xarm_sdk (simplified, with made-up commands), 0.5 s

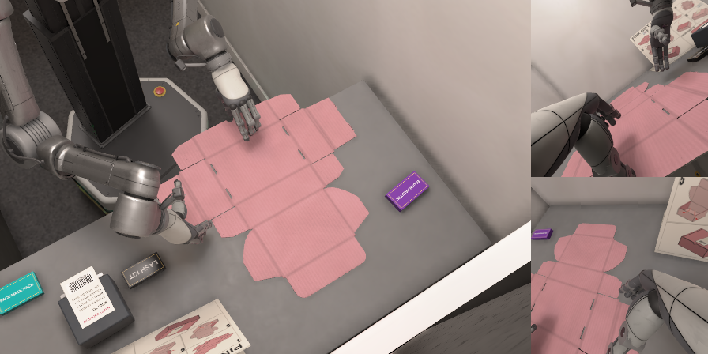R 571 -196 953, -40 67 -62, 74 -15 -65, 104, tips 9 -10 133, 25 112 135, 6 112 135, -11 113 131. L 479 50 908, 37 -9 -93, -89 24 -38, 86, tips 10 0 134, 24 -107 136, 6 -97 135, -11 -97 131. Base. Camera 951 -451 2170, -23 32 -92, 73 68 5
right.set_servo_cartesian([570.7, -196.5, 952.9, -133.6, -26.1, 53.8])
right.set_gripper_position(850)
right.move_thumb(8.7, -10.2, 133.0)
right.move_index(24.9, 112.4, 134.9)
right.move_middle(6.5, 112.3, 135.5)
right.move_ring(-11.4, 113.1, 131.3)
left.set_servo_cartesian([478.8, 49.9, 907.9, -157.7, 0.3, -105.1])
left.set_gripper_position(709)
left.move_thumb(10.3, 0.4, 133.5)
left.move_index(24.3, -107.1, 136.4)
left.move_middle(6.5, -97.4, 135.1)
left.move_ring(-11.2, -97.2, 131.2)
base.move(0.0, 0.0, 0.0)

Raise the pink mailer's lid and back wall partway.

right.set_servo_cartesian([596.1, -210.4, 968.9, -111.8, -31.3, 38.3])
right.move_thumb(8.8, -9.9, 133.1)
right.move_index(24.9, 112.2, 134.9)
right.move_middle(6.5, 112.7, 135.4)
right.move_ring(-11.4, 113.0, 131.4)
left.set_servo_cartesian([450.3, 34.2, 885.5, -154.0, 0.1, -105.7])
left.set_gripper_position(585)
left.move_thumb(12.2, -11.1, 133.6)
left.move_index(24.6, -112.1, 134.4)
left.move_middle(6.4, -87.7, 135.1)
left.move_ring(-11.2, -87.5, 131.2)
base.move(-0.1, 0.0, 0.0)
